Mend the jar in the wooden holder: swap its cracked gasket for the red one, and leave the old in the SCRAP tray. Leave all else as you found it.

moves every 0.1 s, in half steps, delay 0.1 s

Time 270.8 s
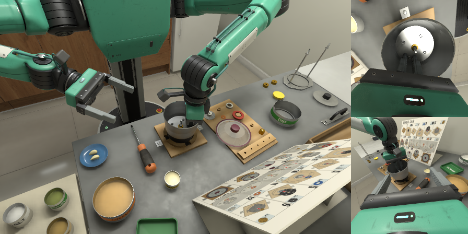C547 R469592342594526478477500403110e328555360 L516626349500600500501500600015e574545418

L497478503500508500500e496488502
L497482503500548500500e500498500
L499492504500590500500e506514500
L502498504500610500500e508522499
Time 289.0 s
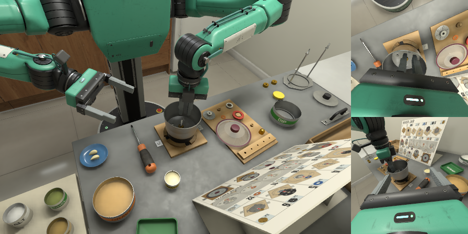C547 R469592342594526478477500403110e328555360 L511617358500600500600500496015e580553422

L500498503500608500500
L502500501500608500500e501518496
L503498503500608500500
L500498503499608502500e501512498
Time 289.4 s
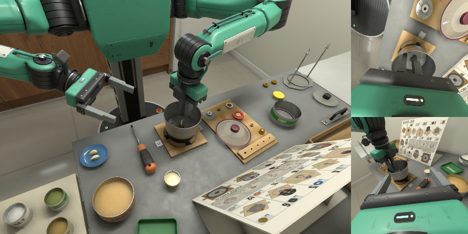C547 R469592342594526478477500403110e328555360 L511617358500600501560500420015e580556421

L500498503499608502500
L500498503500608500500
L502500504498608499500e498512496
L500500503500608500500
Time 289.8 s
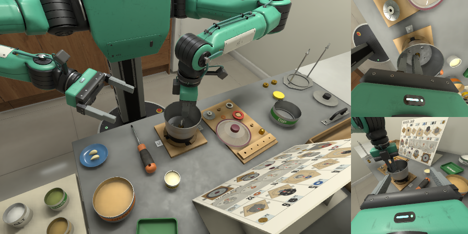C547 R469592342594526478477500403110e328555360 L511616358500600501486501401015e580559421

L500498503500608500500e498510496
L500498503500608500500
L500498503499608502500e502506501
L502500501499606502500
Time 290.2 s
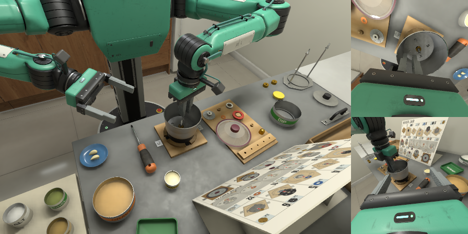C547 R469592342594526478477500403110e328554360 L511617358500600501419501441015e581560421

L503498503500608500500
L502498504500608500500e500510497
L500502503500600500500
L502522504500564500500
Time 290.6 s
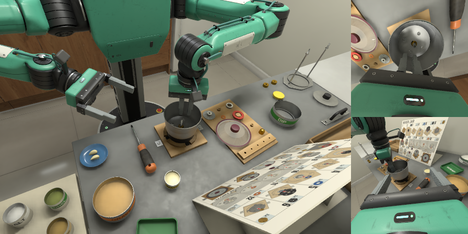C547 R469592342594526478477500403110e328554360 L511617358500600501401500515015e581562421

L502544507500524500500
L503544505
L502532504
L500516503
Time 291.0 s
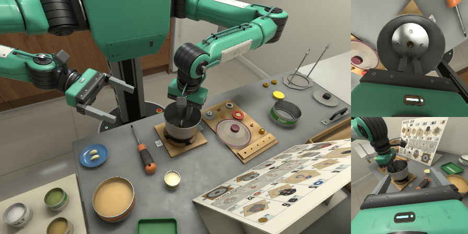C547 R469592342594526478477500403110e328555360 L511623359500600501410500543015e581567421

hold
hold
hold
L500502503500500500486
hold
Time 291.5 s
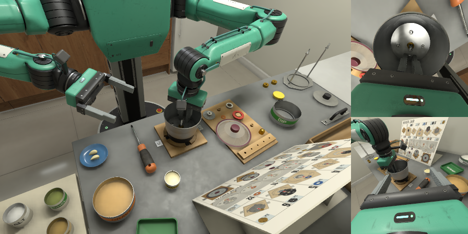C547 R469592342594526478477500403110e328555360 L511626359500600500409500542015e581568421

hold
hold
L502502501500476500500e497496497
L502502501500432500500
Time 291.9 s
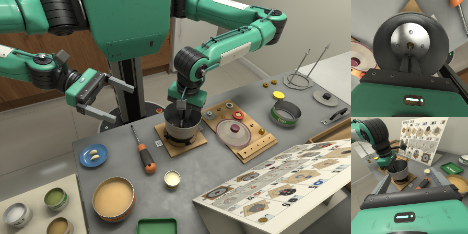C547 R469592342594526478477500403110e328555360 L511626359500600500410500543008e581568421

L502502501500398500500
L502502501500384500500e500496500
L502502501498384499500
L504502501498382499500
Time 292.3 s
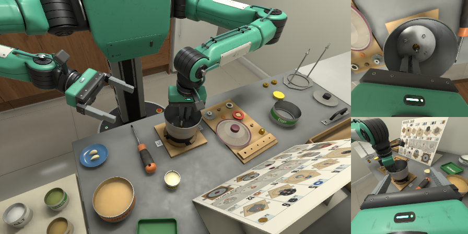C547 R469592342594526478477500403110e328555360 L511626359500600501400500493008e581567421

L504502501497382497500e498498499
L504504501497382497500
L504504501498384499500e497494497
L504504501498384499500
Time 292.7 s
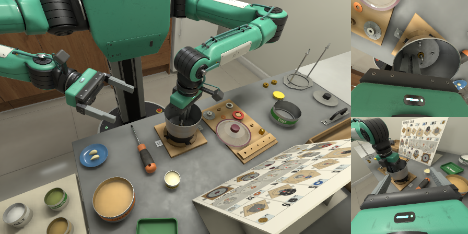C547 R469592342594526478477500403110e328554360 L511625359499600501447500415008e581566421

L505504504500384497500
L505504504501384498500e497496497
L505504504500384500500
L503504505500384500500e500496500
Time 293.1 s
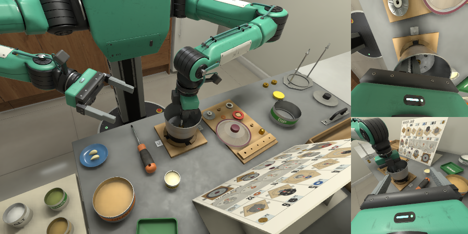C547 R469592342594526478477500403110e328554360 L511625359500600500517500401007e581565421

L503504505501384498500
L503504505501384498500e495494496
L503504505501384498500
L502504507500384500500e497490500
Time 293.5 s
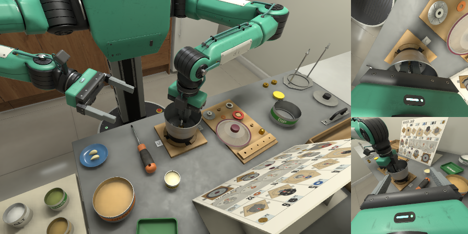C547 R469592342594526478477500403110e328554360 L511625358500600499589500455007e581563421

L502504507502410501510
L502504507502454501507
hold
hold
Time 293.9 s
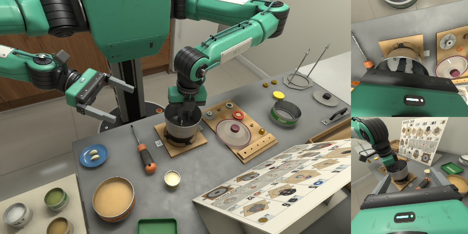C547 R469592342594526478477500403110e328555360 L511626359500600499599500515014e581562421

L500494503
L500482500
L500476500500524500500
L499484502500568500500
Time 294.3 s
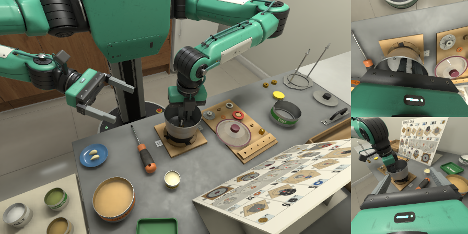C547 R469592342594526478477500403110e328555360 L511625358500600500599500515014e581561421

L499496502500600500500e498506496
L502500501500610500500
L502498501500612500500
L500498503500614500500e498510496
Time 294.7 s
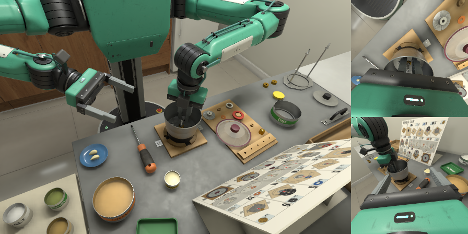C547 R469592342594526478477500403110e328554360 L511623358500600500589500455014e581562421

L500498503500614500500
L500498503498614499500
L500500503500614500500e500504500
L500498503500614500500
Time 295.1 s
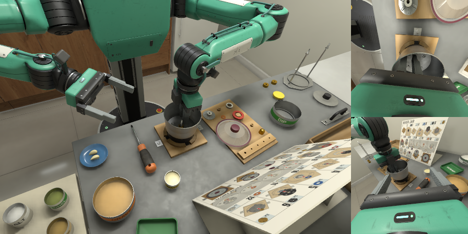C547 R469592342594526478477500403110e328554360 L511623358500600500526500404014e581564420

L500498503499614502500
L500498503499614502500e502506501
L502498504500614500500
L502498504500614500500
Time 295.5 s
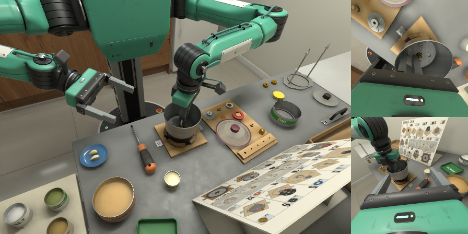C547 R469592342594526478477500403110e328555360 L511623358500600500446500416014e581565420

L500498503500612500500e498510496
L503500503500614500500
L500500503499614502500e500502500
L500500503499614502500
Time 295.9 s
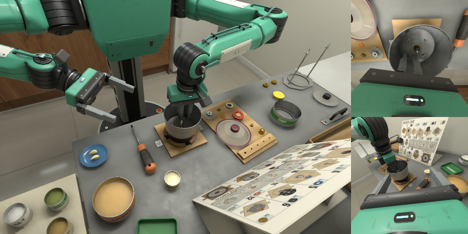C547 R469592342594526478477500403110e328554360 L511622358500600501404501472014e581567420

L500502503500588500500
L503516505500544500500
L503522505
hold
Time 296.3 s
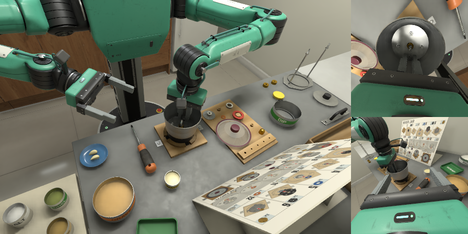C547 R469592342594526478477500403110e328555360 L511623359500600501409500541014e581568420

L500502503500500500500
hold
hold
L500502503500500500486
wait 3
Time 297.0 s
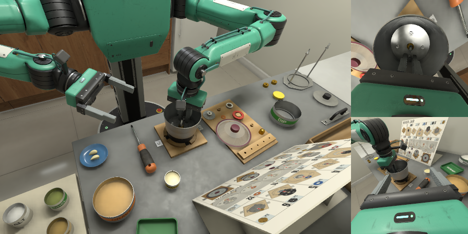C547 R469592342594526478477500403110e328555360 L511626359500600500410500543014e581569420

hold
hold
hold
hold
L502502504500474500500
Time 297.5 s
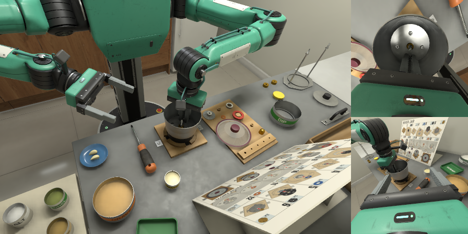C547 R469592342594526478477500403110e328555360 L511626359500600500410500543008e581569420

L502502504500430500500e500496500
L502502504500398500500
L502502504500386500500
L502502504500384500500e498498499
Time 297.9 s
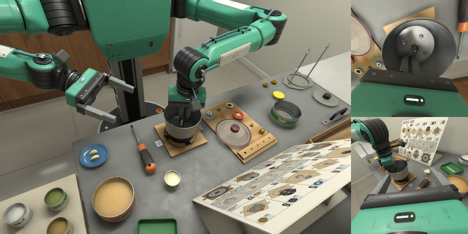C547 R469592342594526478477500403110e328554360 L511626359500600500400500492008e581568420

L502502504500384500500
L503502503500384500500
L503502503498382499500e498498499
L502502501500384497500
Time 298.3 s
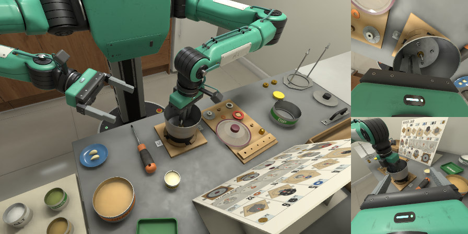C547 R469592342594526478477500403110e328555360 L511625359499600501438500421008e581568421

L502502501500384497500
L502502504498384499500e497496497
L503502503498384499500
L503502503498384499500e500496500
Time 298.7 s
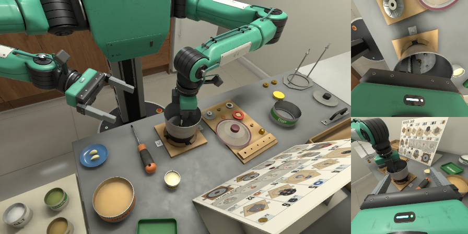C547 R469592342594526478477500403110e328554360 L511625359500600501506501400008e581567420

L503502503500382500500
L502502501498382499500e497496497
L503502503498384499500
L503502503498386499500e497496497
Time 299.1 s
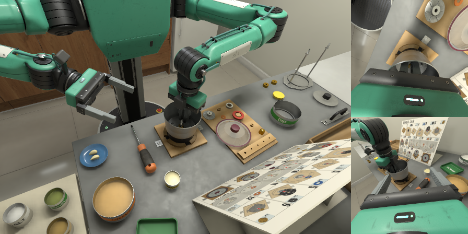C547 R469592342594526478477500403110e328555360 L511625359499600500579501438008e581566421

L503502503500384500500
L502502501500410500510e497496497
L503502503500454500507
hold
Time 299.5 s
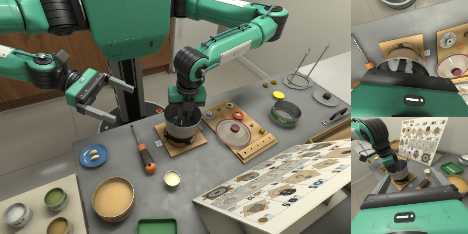C547 R469592342594526478477500403110e328555360 L511626359500600500599500513017e581565421

hold
L502494504
L500482503
L500476500500524500500
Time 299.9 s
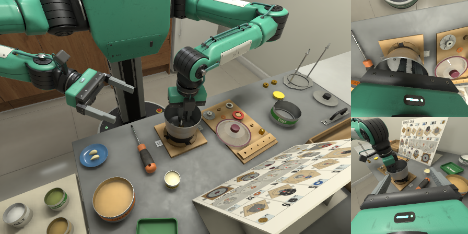C547 R469592342594526478477500403110e328554360 L511626359500600500599500515014e581565421

L500484503500568500500
L500496503500600500500e500500500
L502498501500612500500
L502496501500614500500
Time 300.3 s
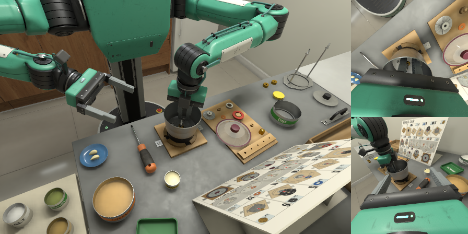C547 R469592342594526478477500403110e328555360 L511623359500600500596500474015e581564421

L500498503500614500500
L500500503500614500500e500504500
L500500503500612500500
L502498504500612500500
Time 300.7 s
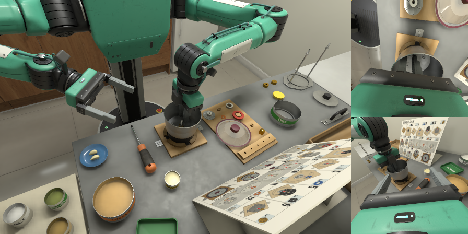C547 R469592342594526478477500403110e328555360 L511623358500600501536501407015e581565420

L502498504500614500500e500508497
L503498503499614502500
L500500503499614502500e502500501
L502502504500614500500
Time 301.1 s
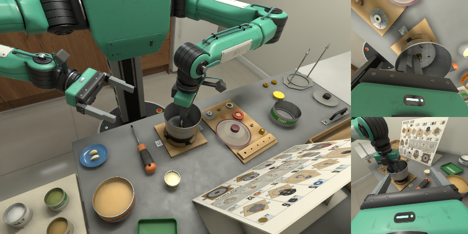C547 R469592342594525478477500403110e328554360 L511622358500600501465501406015e581567420

L502498504498614499500
L500496503499612502500
L503498503500614500500e502502501
L503500503500614500500
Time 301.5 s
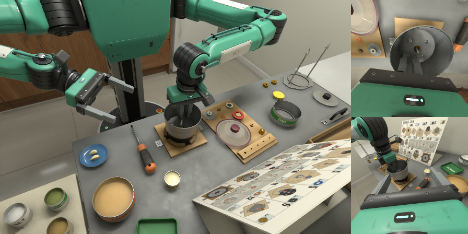C547 R469592342594526478477500403110e328555360 L511622358500600500404500472015e581568420

L500498503500614500500
L500504503500590500500
L500516506500544500500
L502520507499512502500
